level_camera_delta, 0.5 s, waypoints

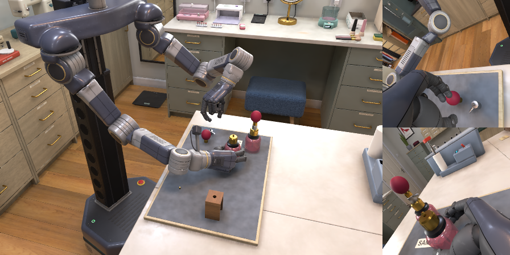R 140 712 895, 37 38 85, 92 0 -40, 50, tips 15 14 124, 24 80 125, 6 79 125, -10 43 56, -22 41 51. L 81 656 1034, 7 99 -14, 92 -1 40, 30, tips 15 -25 124, 23 -69 125, 6 -69 125, -10 -40 66, -21 -39 59. Base. Camera 767, -1 56 83, 100 1 0

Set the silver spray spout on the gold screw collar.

R500500500500500500485t503546484i498475494m499477492r500499500l500500501 L490535521498504500501t500500500i500500500m500500500r500500500l500500500 B500500500
